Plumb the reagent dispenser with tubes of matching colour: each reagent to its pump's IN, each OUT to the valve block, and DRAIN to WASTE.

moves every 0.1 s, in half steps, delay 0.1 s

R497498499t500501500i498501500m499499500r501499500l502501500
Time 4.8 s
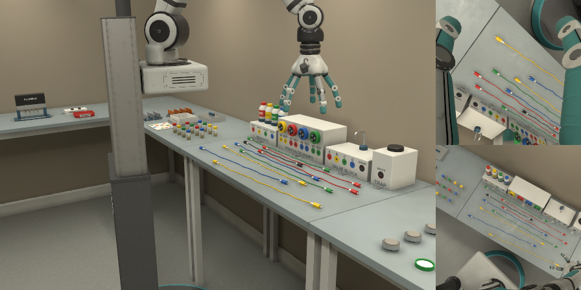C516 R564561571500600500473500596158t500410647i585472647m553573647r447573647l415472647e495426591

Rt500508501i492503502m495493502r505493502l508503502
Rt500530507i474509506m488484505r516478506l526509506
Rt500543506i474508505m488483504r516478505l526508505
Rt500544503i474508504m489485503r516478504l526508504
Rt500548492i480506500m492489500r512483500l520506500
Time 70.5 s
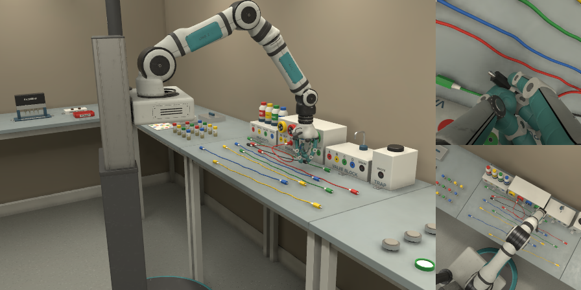C516 R584634661499600500484500599020t500530591i513495651m497490628r507488610l486496650e520494642

R542500426499464498500
R541502429499464498500
R539504433501464497500
R530510445500468500500
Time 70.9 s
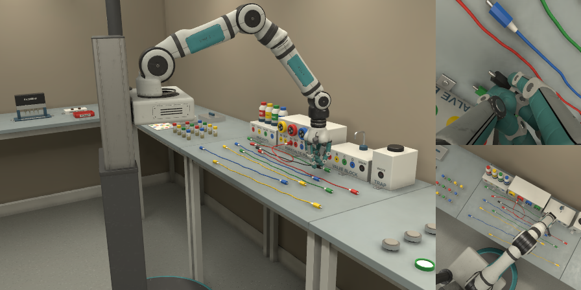C516 R593635646500600500459500591020t500530592i513495651m497490628r507488610l486496650e524498633

R523516456500474500500
R517520469499480498500
R512518477499484498500
R508514482500486500500
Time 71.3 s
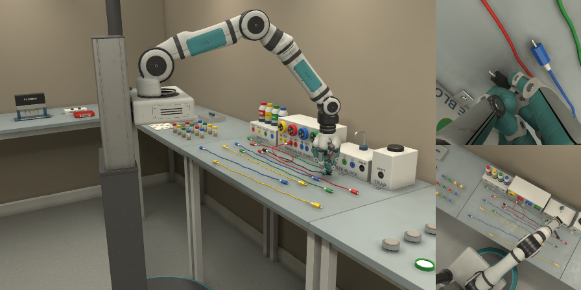C516 R597639639500600500445500584021t500530593i513495651m497490628r507487610l486496650e526503630

R507510484500490500500
R504506491
R500502496
Rt500497507
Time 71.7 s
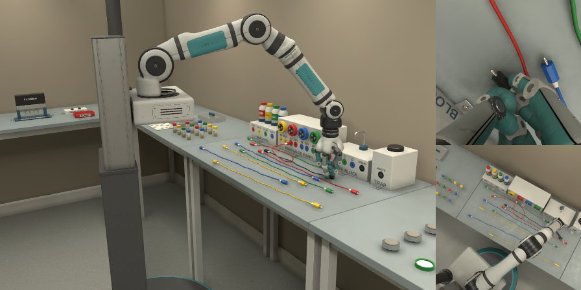C516 R598641636500600500441500580020t500530591i512497650m497490628r507488610l486497650e527505629

Ri495498498
Rt500498508i504498501l496498501
hold
Rl496497500
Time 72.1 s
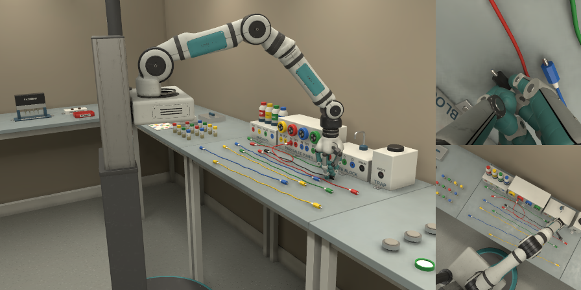C516 R598641636500600500441500580021t500530593i513497650m497490628r507488610l485496650e527505629

Ri504497500l496497500
hold
Ri503496500l496498500
Rt500497507i504497501l497499500
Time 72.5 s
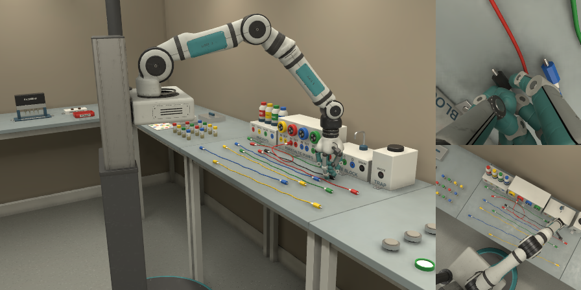C516 R598641636500600500441500580020t500531592i514496649m497490628r507488610l483495649e527505629

Rt500497506i505498501
Ri506499502l500501501
R497500499500498500500t500497507i506500502l503503500
Ri502503501
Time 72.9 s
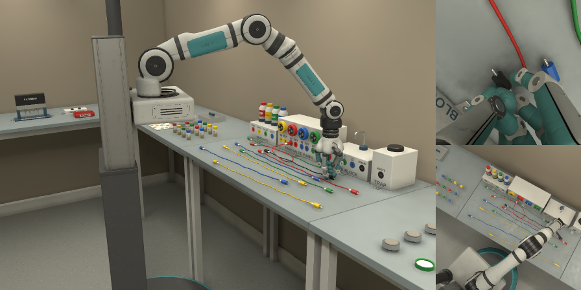C516 R598641636500600500440500580020t500530591i517495650m497490628r507488610l482494650e527505629

R497500499500500500500t500498508i499504500l503504499
Ri497505500l502502500
Rt500498508i497505499l500499500
Ri497503499
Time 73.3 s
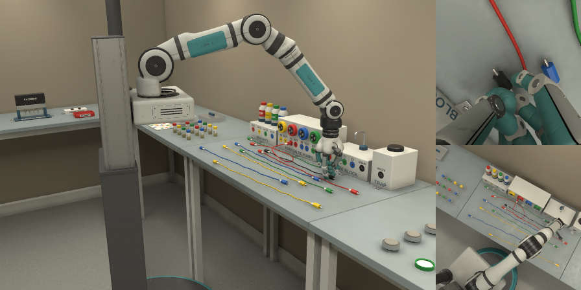C516 R598641636500600500440500580021t500531593i514499649m497490628r507488610l484497649e527505629

Ri499500500
Rt500497507i501496501l498498500
Rt500497506i503493502l497497501
R500496500i505490503
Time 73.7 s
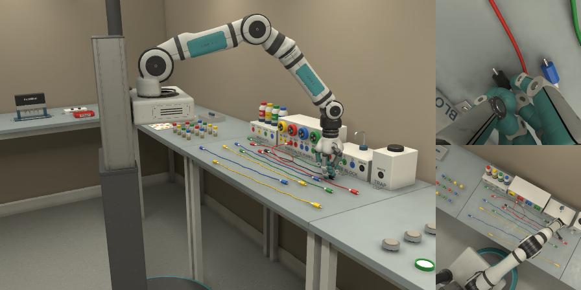C516 R598641636500600500440500580020t500530592i513497649m497490628r507488610l483495649e527505629

R498484501497500499500t500497507i505491502l500499500
R495472503490500499500l501501500
R490472511476502495500t500498508i505500500l500501499
R485480518464504491500t500498508i506503500l497500499
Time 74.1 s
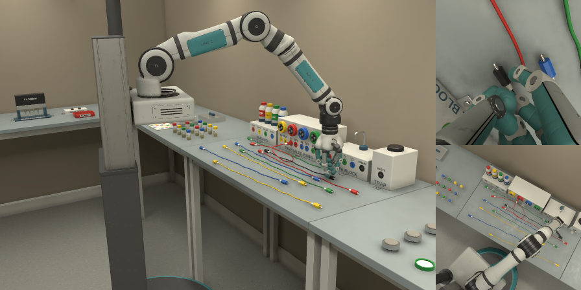C516 R597637637501600491441508580020t500530592i518489651m497490628r507487610l483495649e525502632

R484488524456502484500t500498508l496498500
R481494523453500477500i504501500l496498500
R481496523457498470500i502500499l499499499
R482496520464496468500t500497507i501500499
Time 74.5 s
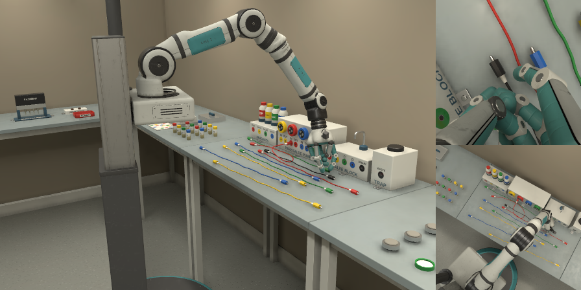C516 R594635642519589458446545571020t500531592i523492651m497490628r507488610l480493648e522500645

R486498515473494467500t500497506
R489500509483492471500i499501499l501500499
R491504505489494478500t500497507i498501498
R496504500494496485500
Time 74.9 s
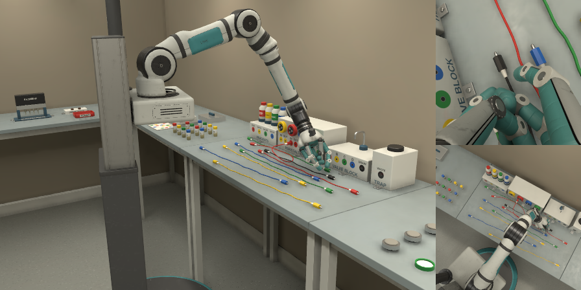C516 R593635644535579449452562563020t500530592i522493649m497490628r507488610l481494647e519501653

Rt500498508i498501498
R499500498498500497500t500498508i498501498
hold
hold
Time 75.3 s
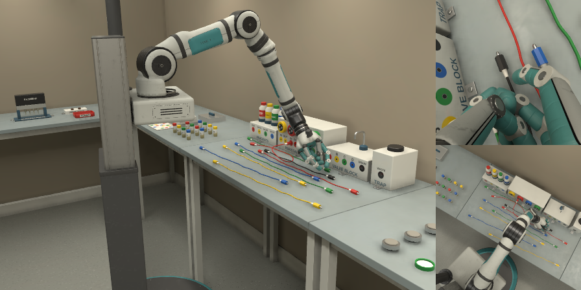C516 R593636644538576448454565561021t500531593i520494647m497490628r507488610l481494647e519502654

R507502491502504499500m494497494r503498494
R512508486502510499500t500497506
R518516480501516502500t500497506
R522520478501518502500
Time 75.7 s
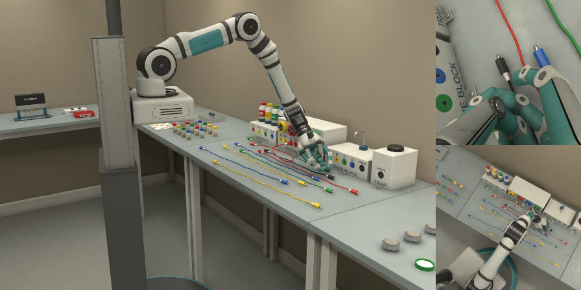C516 R595638642535577446459564564020t500530592i519494647m496491629r507488611l481494647e521505653

R517522481500514500500
R507520489
R501512495t500498507
Rt500498508
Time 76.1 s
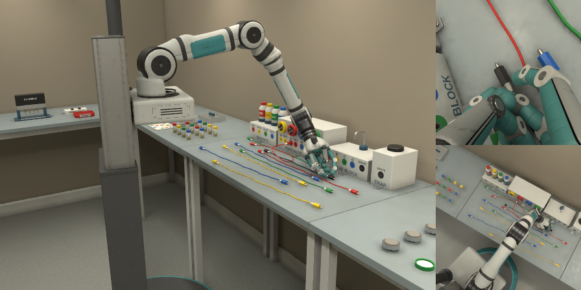C516 R597642639531577444462564567020t500530592i519494647m496491628r507487610l481494647e523511652

Rt500498508
hold
Ri496501500l503501500
Rt500497506
Rt500497505l503501500
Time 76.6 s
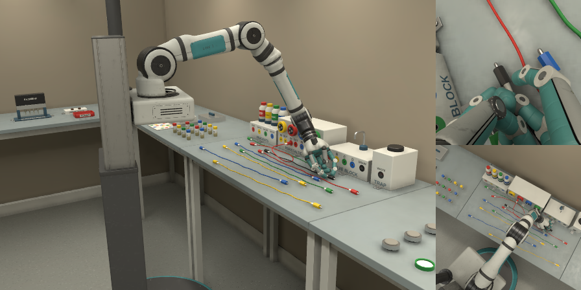C516 R597642639531577444462564567020t500531592i518494647m496491629r507488611l482494647e523511652

Rt500497506i496501500m495497494l503501500
Ri496501500l503501500
Rl503501500
Ri496501500l503501500
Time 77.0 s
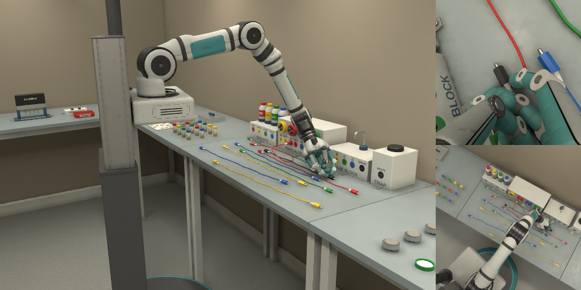C516 R597642639531577444462564567020t500530592i514495647m496491629r507488611l485495647e523511652

Rt500498508l503501500
Ri497501500l503501500
Ri497501500l503501500
Ri497501500l503501500
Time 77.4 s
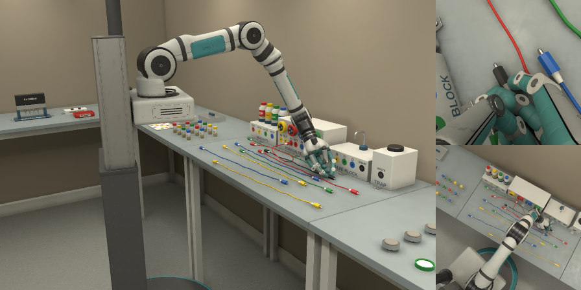C516 R597642639531577444462564567020t500530593i511496647m496491629r507488611l488496647e523511652

Rt500497506i496501499l504501499
Rt500497505i496502499l504501499
Ri496502499l505502499
Rt500498506i495502498l505502498
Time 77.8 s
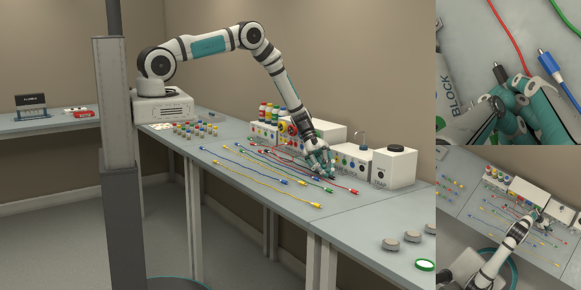C516 R597642639531576444463564567020t500530591i509497648m496491629r507488611l490497648e523511652

Rt500498507i494502497l506502497
Rl507502496
Rt500498507i496501497
Rt500498508i496500498l507501496
Ri497500498
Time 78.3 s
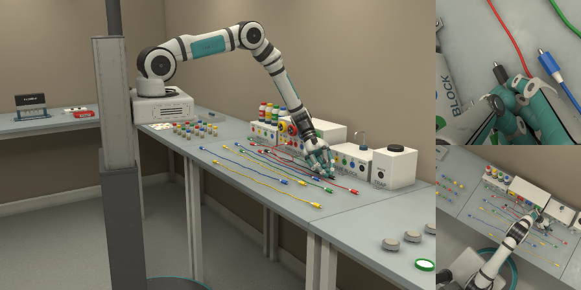C516 R597642639531576444463564567020t500530593i509497648m496491629r507487611l491497648e523511652

hold
hold
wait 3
R498496497
R499494498
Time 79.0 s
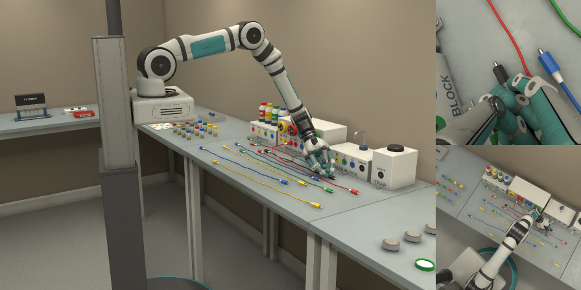C516 R597642639531577444462564567020t500531594i510497648m496491629r507488611l491497647e523511652

R499492498
R499488498
R499484498
R499478498
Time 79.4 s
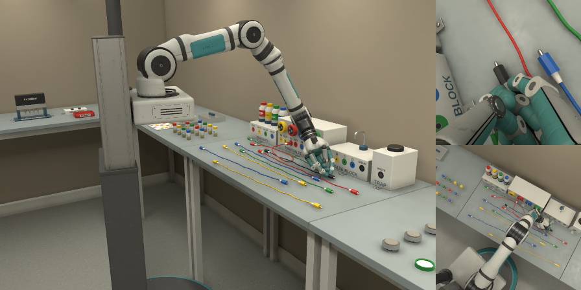C516 R597640639531577444463564567020t500531593i510498648m496491629r507488611l492497647e522509652

R499474498
R499474498
R498476497
hold
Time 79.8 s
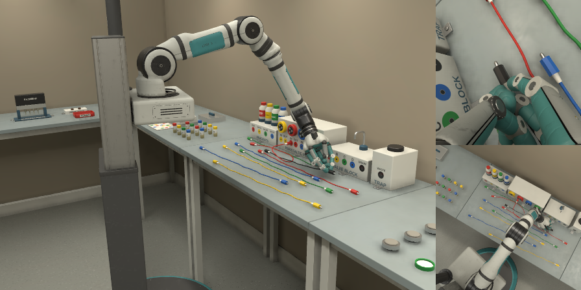C516 R597636639531577444462564567020t500531593i510498648m496491629r507488611l492497647e521505651

R499494498
hold
R499498498
hold
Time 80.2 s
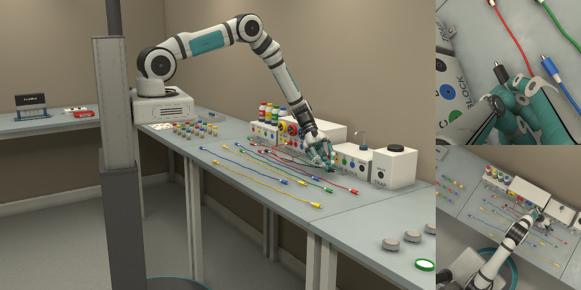C516 R597634639531577444462564567020t500531593i510498648m496491629r507488611l492497647e521504651

hold
R498492497502492503500
R499484494504480507500
R501478486507466512500
R505476476509456515500
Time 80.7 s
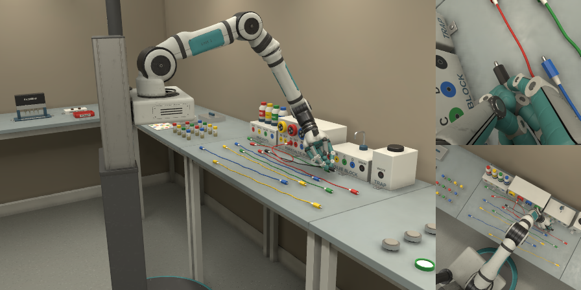C516 R597633639534579448454562564020t500531593i510498648m496491629r507488611l492497647e520499648

R508478467509448515500
R512484458511444514500l501500499
R516490449511442514500i494500496l502500498
R517492443511440510500i492500496l503500498
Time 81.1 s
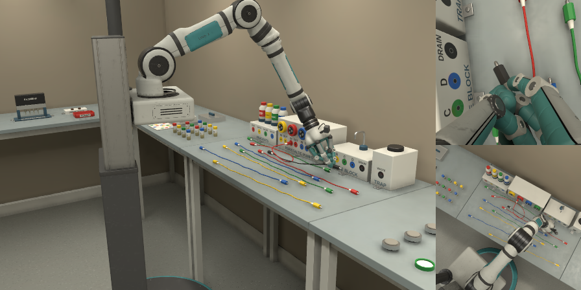C516 R600629631541587472423549541020t500531593i509498647m496491629r507488611l491497647e519490636

R517494443512440505500t500497505i491499495l505501497
R518496448513442502500i493498497l507501497
R521498462510446497500l507501497
R520500474506452494500
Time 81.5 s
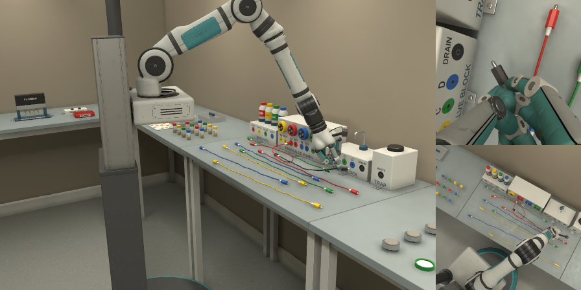C516 R604629622545589495412546512020t500530592i508496647m496491629r507488611l489497648e520488621

R520502486506454490500
R525504492505450485500
R528508500504448484500
R526510505504454484500
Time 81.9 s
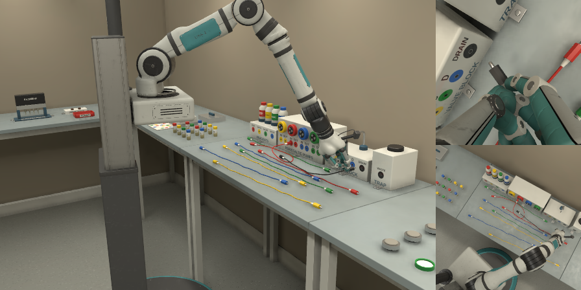C516 R610630620551584518418554479020t500530593i508496647m496491629r507487611l489497648e522492613

R520508507502464485500
R514504503502474487500
R508500505502484492500
hold
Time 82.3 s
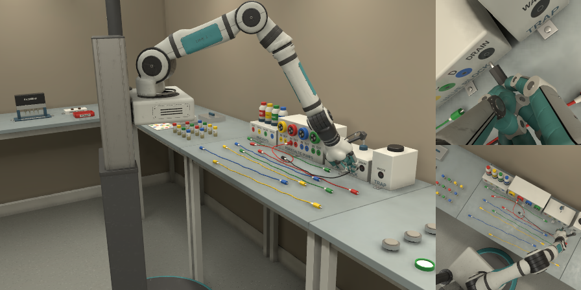C516 R614631622553579530429561464019t500530591i508496647m496491629r507488611l489497648e524497610

hold
R499498498500500500500
hold
hold
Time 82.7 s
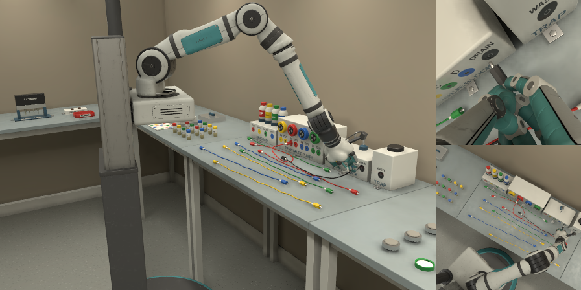C516 R614631622553579531430561463020t500530592i508496647m496491629r507487611l489497648e524497609

hold
R483498491
R467500487502502499500
R450504490
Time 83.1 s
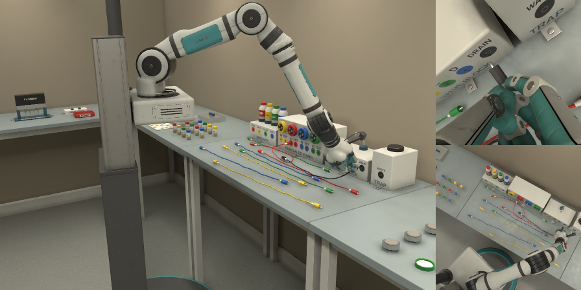C516 R611631620553579531430561464020t500530592i508495647m496491629r507488611l490497648e523496608

R442514500502500496500
R454528509501498495500
R470542513500498496500
R486540511498498497500
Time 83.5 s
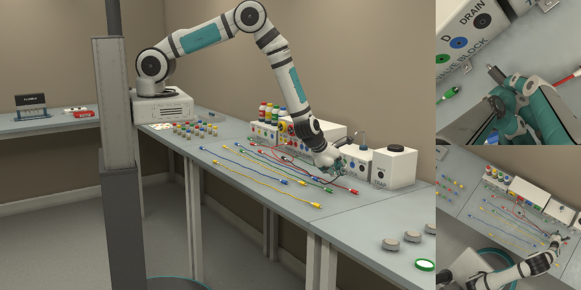C516 R602639622555577531432564464020t500530592i507494647m496491629r507488611l490498648e524497608

R493530504
R497514499499500498500
R497504499499500498500
hold
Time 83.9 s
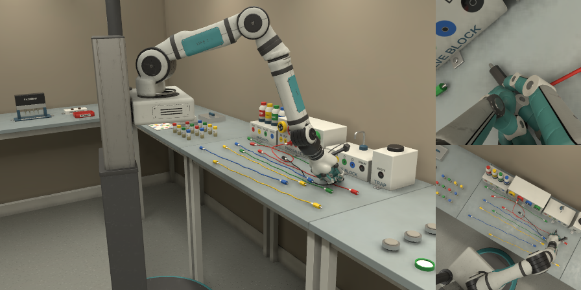C516 R601642622556577531433564463020t500530593i507494647m496491629r507487611l490498648e525500608

hold
hold
hold
R498496501
R499496503
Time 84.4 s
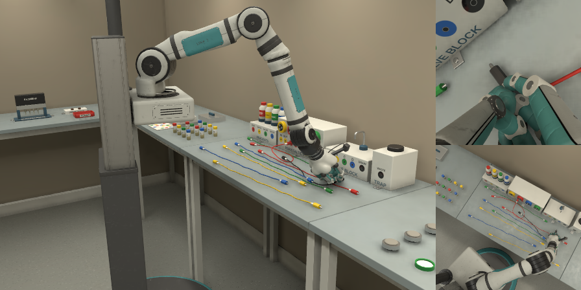C516 R601641622556577531433564463020t500530592i507494647m496491629r507488611l490498648e525500608

hold
hold
hold
Rt500498507i504499500l496499500
Rt500498508
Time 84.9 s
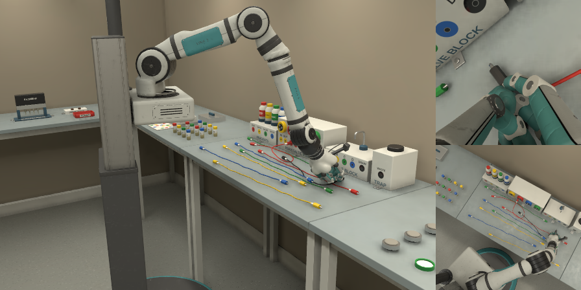C516 R602641622556577531433564463020t500530593i508494647m496491629r507487611l490498648e525500608

hold
Ri504499501l496499501
Rt500498506i504500500l498499500
Rt500497505i504501500r504498493l498498499
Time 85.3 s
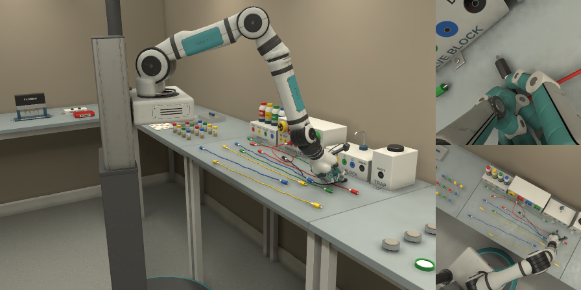C516 R602641622556577531433564463020t500530593i513493647m496491629r507488611l485497648e525500608

Rl499498500
Rt500497506i502501500l500499499
Rt500498507i501501500
Rl500500499
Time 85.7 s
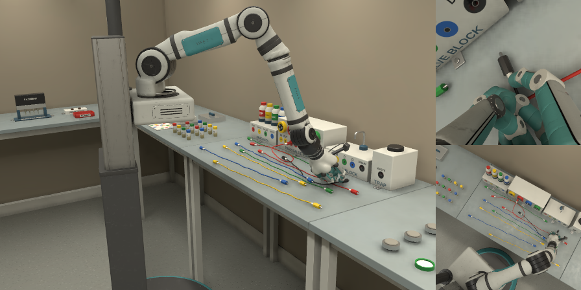C516 R602641622556577531433564463020t500530592i515494647m496491629r507488611l485495647e525500608

Rt500498507
Rt500498507
hold
R497486499
R496474498t500498506
R486470492t500497505
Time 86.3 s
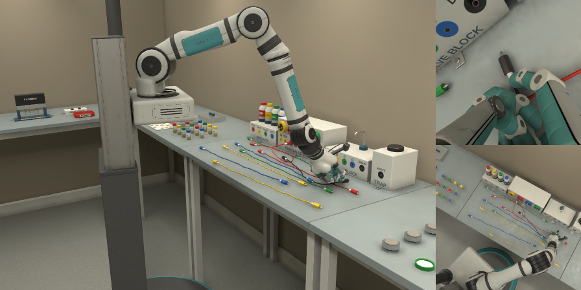C516 R601639622556577531433564463019t500530593i515495647m496491629r507488611l485495646e524498608

R474474488
R473484486t500497506
R478494487t500498507
R486500492
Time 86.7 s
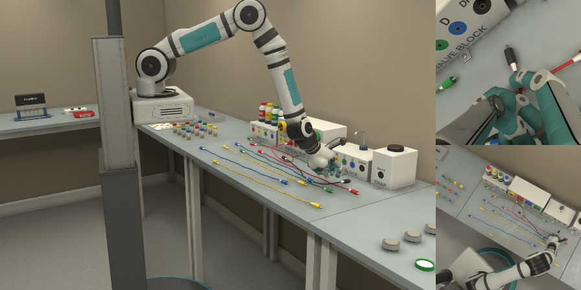C516 R597635620556577531433564463019t500529592i515495647m496491629r507488611l485495646e522494607

Rt500498507
Rt500498507
hold
hold
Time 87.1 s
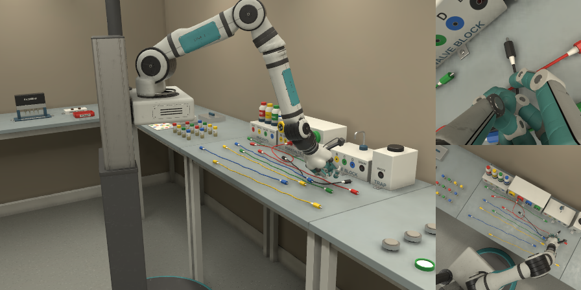C516 R596636619556577531433564463020t500530593i515495647m496491629r507488611l485495646e522494606

Rt500498506
Rt500497505
hold
Rt500498506
